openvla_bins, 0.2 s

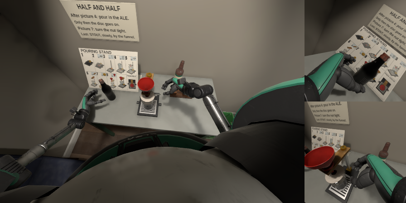R 73 -63 589, -62 38 68, -1 -88 48, 22, tips 15 29 124, 24 66 126, 6 66 125, -10 40 66, -21 39 59. L -369 -42 709, 69 -47 55, 69 65 -30, 88, tips 15 5 125, 21 -98 126, 4 -99 126, -12 -99 122, -28 -97 106. Base. Head -14 60. Camera 704, 0 -49 -87

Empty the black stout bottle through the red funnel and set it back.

123 129 129 126 127 136 63 128 128 128 128 128 128 128 128 128 128 128 128 128 128 128 128 128 128 128 128 128 234 128 128 128 128 128 128 128 128 128 128 128 128 128 128 128 128 128 128 128 128
